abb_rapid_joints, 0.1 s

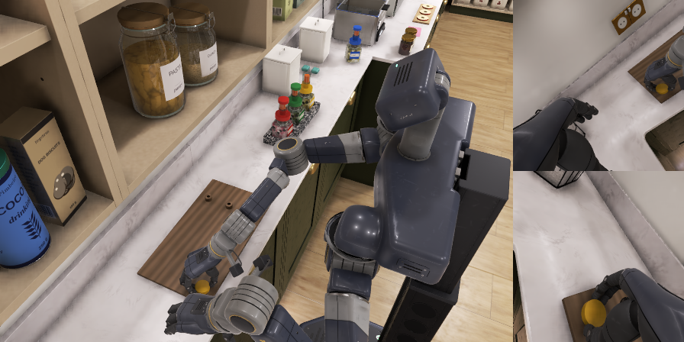R joints -22 73 -84 61 44 -60 50, 450 265 25, 0 0 -100, 76 65 0, 36, tips 15 21 124, 24 71 125, 6 72 125, -10 40 62, -21 39 56. L joints 103 71 -39 110 88 -107 -2, 299 458 259, 0 0 -100, -100 0 0, 96, tips 15 12 123, 21 -106 124, 4 -106 125, -13 -107 122, -28 -104 102. Torso joints 626. Base. Camera 37 760 1047, 32 -66 -68, -90 -44 0
T_ROB_R: MoveAbsJ [-21.8,72.5,-84.0,61.3,44.0,-60.5,50.3], vmax, fine, tool0;
T_ROB_R: g_MoveTo 35.7;
T_ROB_R: Set_thumb [15.2,20.8,124.4];
T_ROB_R: Set_index [24.0,71.3,125.3];
T_ROB_R: Set_middle [6.2,71.8,125.3];
T_ROB_R: Set_ring [-9.5,39.9,62.2];
T_ROB_R: Set_little [-20.6,38.9,56.0];
T_ROB_L: MoveAbsJ [102.8,71.3,-38.6,110.4,88.1,-106.7,-2.2], vmax, fine, tool0;
T_ROB_L: g_MoveTo 96.0;
T_ROB_L: Set_thumb [15.1,12.0,123.1];
T_ROB_L: Set_index [21.1,-105.7,124.2];
T_ROB_L: Set_middle [4.0,-106.2,125.3];
T_ROB_L: Set_ring [-12.5,-106.9,121.5];
T_ROB_L: Set_little [-28.1,-104.4,102.2];
Set_torso [625.7];
Set_base [0.0,0.0,0.0];

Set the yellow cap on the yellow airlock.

T_ROB_R: MoveAbsJ [-21.6,72.4,-84.0,61.6,43.9,-60.5,50.3], vmax, fine, tool0;
T_ROB_R: g_MoveTo 20.7;
T_ROB_R: Set_thumb [15.3,29.0,123.3];
T_ROB_R: Set_index [23.6,67.7,124.5];
T_ROB_R: Set_middle [6.2,67.6,124.2];
T_ROB_R: Set_ring [-9.5,39.9,59.3];
T_ROB_R: Set_little [-20.3,38.9,54.8];
